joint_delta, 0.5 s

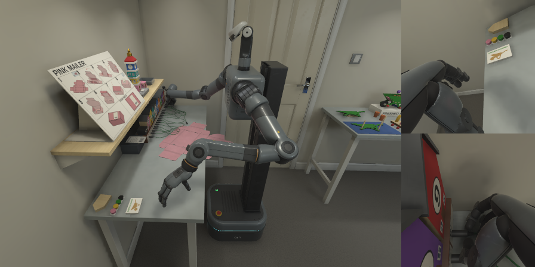R joints 31 34 11 45 1 -66 110, 603 -655 23, 51 6 -86, -40 -87 -30, 3, tips 17 32 107, 25 61 109, 6 44 74, -13 40 66. L joints -35 49 22 127 34 -65 37, 387 524 119, -1 1 -100, -88 -47 0, 96, tips 17 13 122, 29 -106 123, 6 -107 125, -18 -107 121. Torso joints 682. Base. Camera 280 1091 743, 0 -86 -51, -100 0 0

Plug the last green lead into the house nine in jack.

R493500504514500492496502t500499501i500501500m500500500r500500500 L500500500500500500500500 B500500499
